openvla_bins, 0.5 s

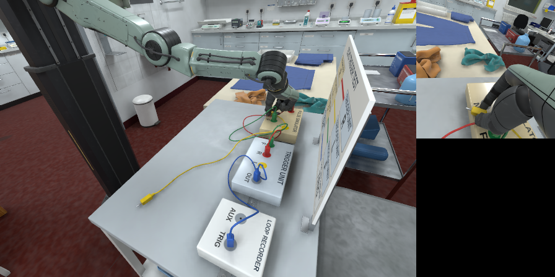R 256 -110 742, -7 60 79, 88 -34 33, 1, tips 20 40 149, 22 67 151, 8 53 88, -14 49 79. Base. Camera 433, -8 -80 -59

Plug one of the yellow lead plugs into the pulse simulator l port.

124 100 106 96 141 123 1 130 138 123 130 118 123 128 128 123 128 129 124 128 128 128
